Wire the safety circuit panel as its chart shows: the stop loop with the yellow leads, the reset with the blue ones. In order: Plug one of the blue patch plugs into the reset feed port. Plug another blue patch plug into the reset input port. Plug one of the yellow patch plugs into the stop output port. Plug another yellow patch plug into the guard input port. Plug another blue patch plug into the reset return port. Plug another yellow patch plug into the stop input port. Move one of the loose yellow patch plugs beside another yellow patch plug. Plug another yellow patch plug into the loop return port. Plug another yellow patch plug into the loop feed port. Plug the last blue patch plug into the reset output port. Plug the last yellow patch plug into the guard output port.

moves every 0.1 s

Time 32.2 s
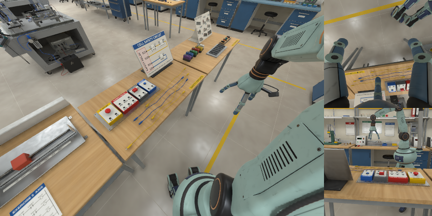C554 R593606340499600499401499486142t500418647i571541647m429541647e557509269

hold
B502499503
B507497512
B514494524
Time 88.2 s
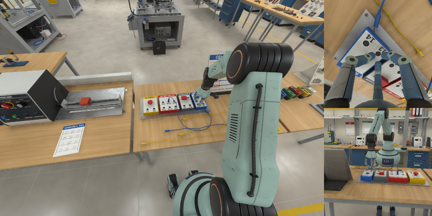C554 R568659380500600500407500463016t500485647i514508647m486508647e559540314

Rt500506500i496497500m505497500
Rt500506500i495498500m505497500
Rt500506500i495498500m505497500
Rt500505500i495498500m505497500
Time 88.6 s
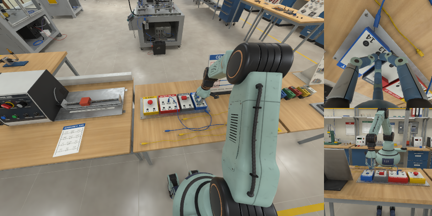C554 R568659380500600500407500463003t500492647i509506647m492505647e559540314

Ri495497500m505497500
Rt500502499i497498499m503498499
Rt500506497i494496497m507496496
Rt500506497i495497497m506496496
R500503500t500506497i494496497m507496496
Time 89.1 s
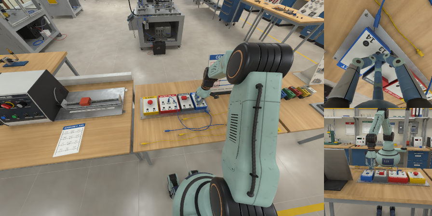C554 R568659380500600500407500463000t500494648i507505647m494504648e559541314

R500505500
R500506500
R500506500
R500506500
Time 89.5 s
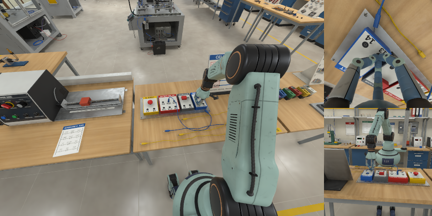C554 R568662380500600500407500463000t500494647i507504647m494504648e559542315

R500505500t500505497m506496496
R500505500i495497496
R500505500i495497497
Rm506497497
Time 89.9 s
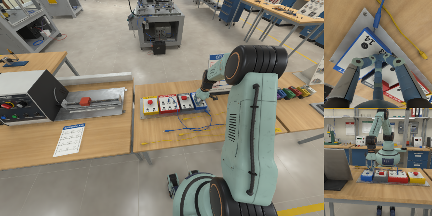C554 R568664380500600500407500463000t500494647i507504647m494504647e559543316

Rt500513492i484491489m516490489
Rt500522486i474485479m526484479
R501504499t500527482i470482473m531481472
R501503499t500525483i471482474m530481473
Rt500516489i479487483m522486482
R500501499t500503496i493495494m508494494
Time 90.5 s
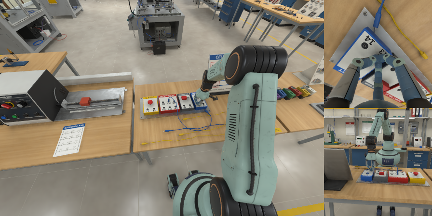C554 R569664380500600500407500463000t500496646i505504646m495504646e559543316

Rt500486500i510505500m490505500
R501499500t500493501i505503501m494503501
R501493500t500486501i512507501m487507501
R500486500i509505501
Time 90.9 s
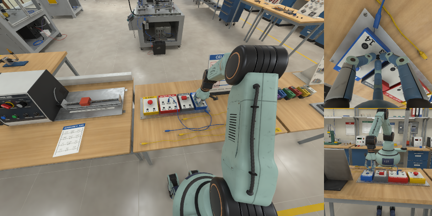C554 R569663380500600500407500463013t500485647i512507646m488507647e559542316

R500480500m493504500
R500475500500501500500t500497500
R500466499500504499500
R501458499500508498500
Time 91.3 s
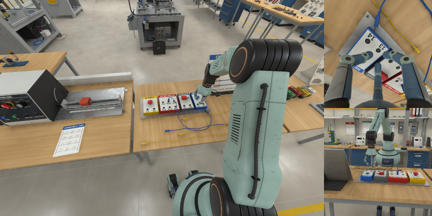C554 R569652380500600500406500465028t500478647i519511646m481511647e558536311

R502455498501515497500
R503460498501522497500t500499500i501501500m499501500
R504474498500527496500
R505489498500529495500t500498500i502501500m498501500
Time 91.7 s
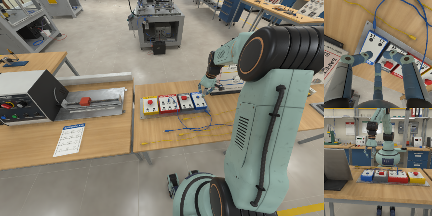C554 R570635379506600500400506495030t500477647i520512646m480512647e556529304

R505497498499529494500
R504499498499529495500
R504500498498529495500
R504501497497530495500t500499500i501501500m499501500
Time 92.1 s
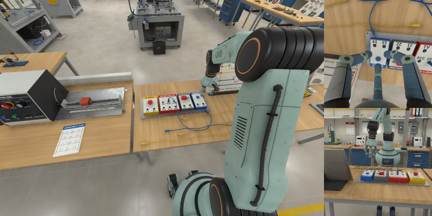C554 R572634378513599495408514537033t500476647i521512646m479512647e556530305

R504501498497530495500
R505500498497529496500t500498500i502501500m498501500
R506501498496529496500
R506501498496529496500
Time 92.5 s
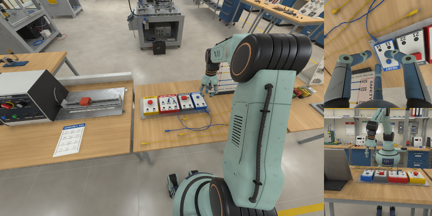C554 R575634376515597483435522572036t500474647i523513647m477513647e556535310

R505501498496529497500t500499500
R505500498495529498500t500499500i501501500m499501500
R506501498495530498500
R506501497495529499500t500499500i501501500m499501500
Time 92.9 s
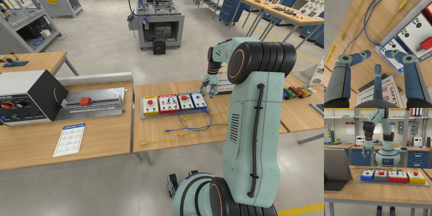C554 R577634375509595471472530591039t500473647i524514647m476514647e559540314

R506500497495529500500t500499500
R506500497494529500500t500498500i501500500m499501500
R506501498494530501500
R507501498495530501500i502501500m498501500
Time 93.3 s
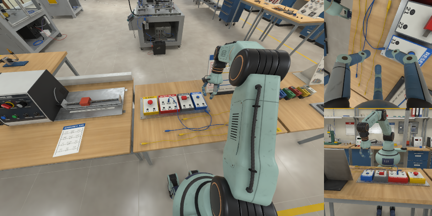C554 R579634374494592462514538591041t500471647i524514647m476515647e565546318

R507501497495529502500t500499500
R507501496495529503500t500499500
R506501496495529503500
R506500497495529503500t500498500i501501500m499500500
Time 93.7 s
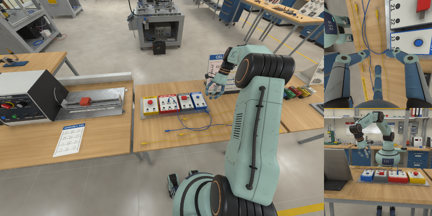C554 R581634372474589462550546574044t500470647i526515647m474515647e572549318

R506500496496529504500t500499500
R507501496497530505500t500498500i502501500m498501500
R507500496497530505500t500499500
R507500496498529505500t500499500
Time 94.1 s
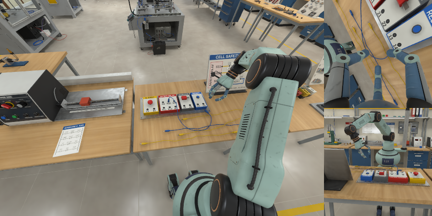C554 R583634371454585473573553543048t500468647i527516647m473516647e579548315

R506500495498529505500t500499500
R506500495499529505500i501500500m499501500
R506500495500530506500t500499500
R506500495500529506500t500499500i501501500m499501500
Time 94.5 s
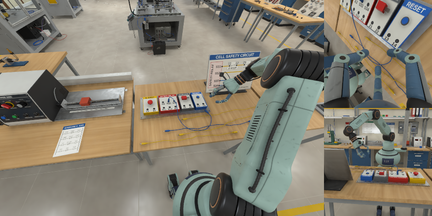C554 R585634370440580495580560507050t500467647i528516647m472517647e583542308

R506500495500529505500t500499500i501501500
R505500495501529505500t500498500i501501500m499500500
R504502495502529505500m499500500
R505504495503529505500i501501500m499501500
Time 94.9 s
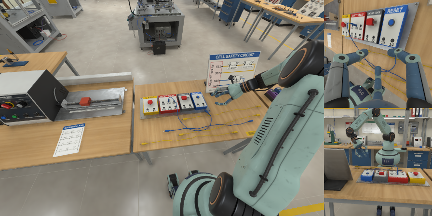C554 R587635369438575523570566474052t500465647i529517647m471517647e584534301

R504513495503529505500
R504524495503529505500
R504538495503526504500
R503548496503520502500
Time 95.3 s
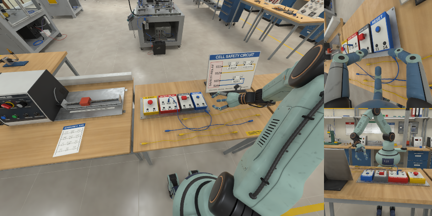C554 R589644368448569550549572451054t500465647i530518647m470518647e586532298

R502549497502515501500
R500542498501510501500
R500532499501507500500
R500522500501504500500
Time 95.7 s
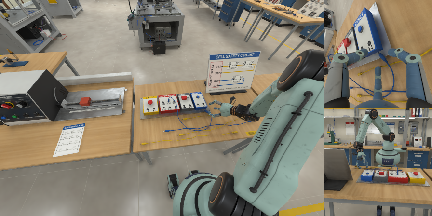C554 R590663367457567560539574445054t500465647i530518647m470518647e590542304

R500512499
R500503500500501500500
R500500500
hold
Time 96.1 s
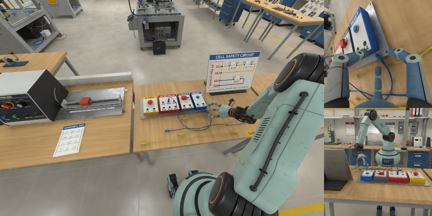C554 R590665367458567561538574445054t500465647i530518647m470518647e591544306

R500500500500499500500t500506500i495496500m506496500
R499501501500496500500t500512500i489493500m511493500
R497503502500494500500t500512500
R496504503500492500500t500503499i496498498m504497498
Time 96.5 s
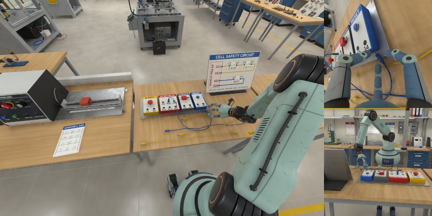C554 R590666367455567559540574447035t500475647i522513647m478513647e592545306

R496504502500492500500t500507497i491495496m509495496
R497503502500495500500t500503499i497498499m504498499
R496503501t500507499i492496498m508496498
R496503501t500508498i491495496m509494496
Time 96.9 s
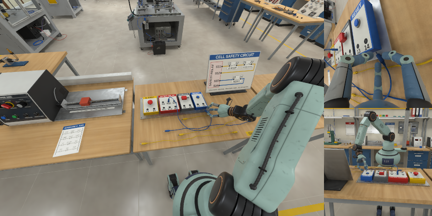C554 R588668368450567555544574450022t500480645i516509645m484509645e592547308

R496504502t500497502i503502502m497501502
R496504502t500496502i505503503m494503503
R496504502
R496504501
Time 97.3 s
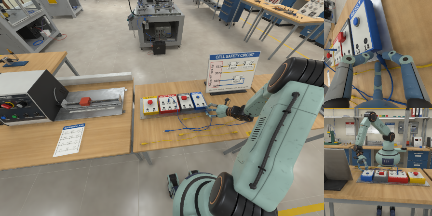C554 R586669369450567555544574450025t500479646i517510646m483510646e592548309

R496504500
R497504499
R497505500
R496505500
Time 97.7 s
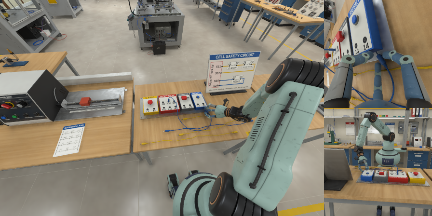C554 R585671369451567555544574450026t500479647i518510646m482510647e591549310

R496505500
R500500500i501503501
hold
Ri501505501
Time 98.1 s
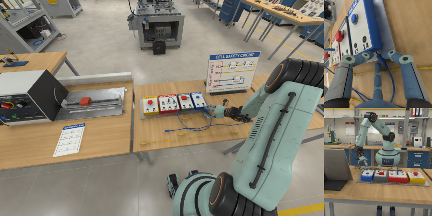C554 R584671369451567556544574450025t500479647i518509646m482510647e591549310

Ri501504501
Ri501505501
hold
Ri501504501m501500500
R500502500t500504499i496500499m505498498
R500505500t500507497i492497497m509495496
R500507500t500509496i489495495m512493494
R499507500t500507497m509495496
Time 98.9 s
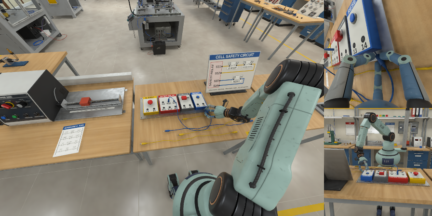C554 R584673369451567556544574450012t500485644i513504643m488507644e592550311

R499505500i493500498
R499504500t500504499i492501498m508497497
hold
hold
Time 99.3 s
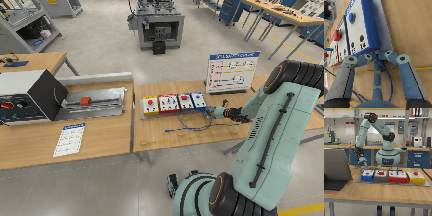C554 R585673369451567556544574450010t500487644i513501643m488504644e592551311

Rt500504498m508499496
Ri491502497
R499498501
R499492501
R499487501
R500486500t500501500i491499497m509497496
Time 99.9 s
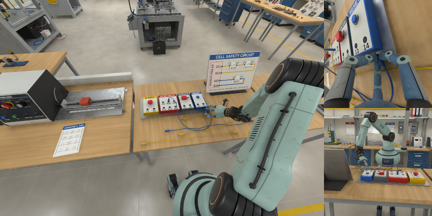C554 R584670369451567556544574450008t500490643i512503643m488506644e591548310

R500487500i491499496
R500487500
R500490500
Rm510497495
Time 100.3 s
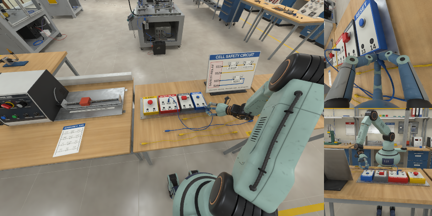C554 R584665369451567555544574450008t500489643i512503643m488506644e590544307

hold
hold
R500508500m510498495
R500515500
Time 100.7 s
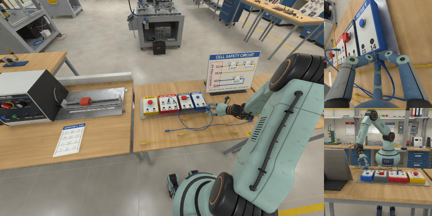C554 R584666369451567555544574450008t500489643i512503643m488506644e590545308

R500517500
R500515500t500499500i492500496m509499496
R500509500t500498501i493501497m507499497
Ri495501498m505500498
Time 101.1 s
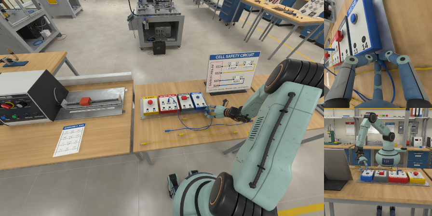C554 R584672369450567555544574450009t500489643i512503643m488506644e592550310

R500499500t500501500i498500499m502500499
R500497500t500500499i501500500m499500500
R500496500t500498500i502501500m497501500
R500494500t500499500i500501500m499500500
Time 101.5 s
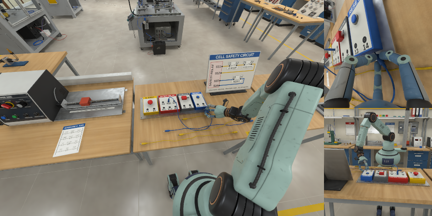C554 R584671369451567555544574450012t500488643i514504644m487507644e591549310

R503491502t500498500i501501500m498501500
R507487503t500492501i506504501m494504501
R508487504t500480503i515511502m485509502
R507488504t500481503i515511502m486509502
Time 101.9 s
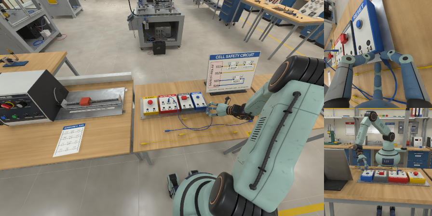C554 R587666370451567555544574450027t500479645i519508645m481510645e591546308

Rt500486502i511509502m489507501
R501498500
hold
Rt500499500i501502500
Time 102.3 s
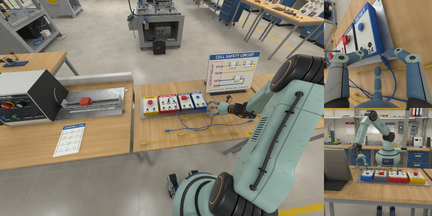C554 R588665371451567555544574450053t500465647i530516647m470517646e591545307

R500501500500499499500t500506500i495498500m505498500
R499502501500494499500t500512500i489495500m510495500
R498504501500489500500t500512500i490494500m510494500
R498505501500487500500t500501500i498499500m501499500
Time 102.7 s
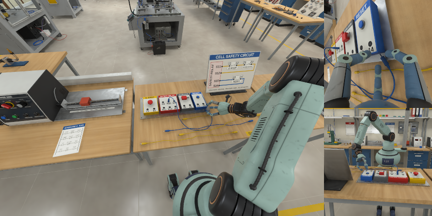C554 R587666371446567551549574454036t500475647i522513647m477514646e592547308

R499505501500487500500t500505498i494496497m506496498
R498505501500487500500t500501500i498499500m501499500
R498505501500487500500t500507499i493496498m507496498
R498505500500492501500t500508497i491494496m509495496
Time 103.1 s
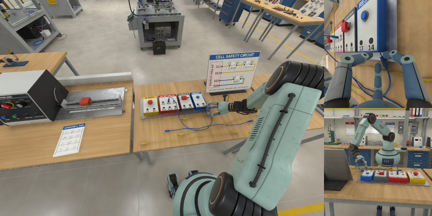C554 R586668371438567540557574464028t500478646i518511646m480511646e594552311

R499504500t500500501i500500501m501500501
R499504499t500501500i499499500m501500500
R498505499t500495502i505503503m495503503
R498506499t500498501m498501502
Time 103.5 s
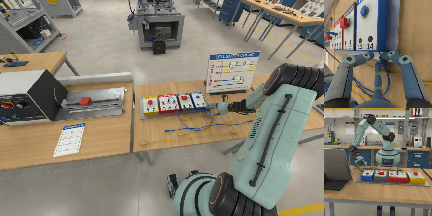C554 R585670370436567538557574466022t500481646i516509645m484510645e594554312

R499505500
R499504500
R498505499
R498506499
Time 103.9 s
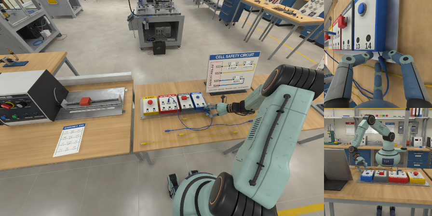C554 R585672370436567538557574466026t500479647i518508646m482511647e594555312

R500499501
Ri501505502
Ri501505502
Ri501503501
hold
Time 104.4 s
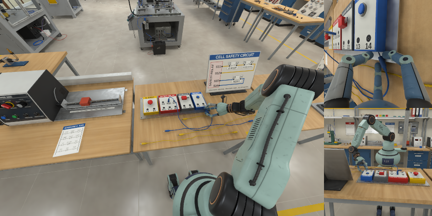C554 R585671370436567538557574466026t500479647i518510646m482511647e594555312

Ri502503501
R500501500t500501500i499501500m502498499
R500504500i500501501m501499500
R500506500i500501500m501499499
R499507500t500505498i495499498m506497497
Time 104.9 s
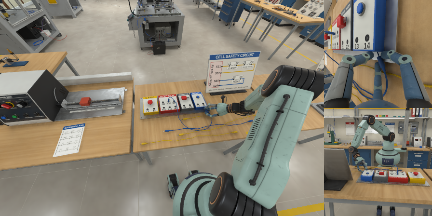C554 R585672370436567539557574466022t500480647i517506645m483509646e595556313

R498507500t500507497i492498497m510495496
R498506500t500509496i489498496m512493494
Rt500503499i494502500m506497498
Rt500504498i493502498m508496496
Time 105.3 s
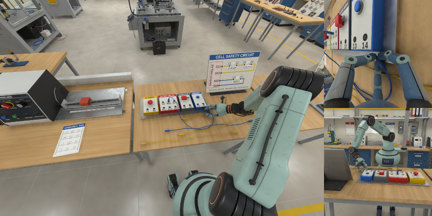C554 R585673370436567539557574466011t500486644i512501643m487506644e595557313

Rt500504498i492502497m510496495
hold
R499501500i492502498
R499495500
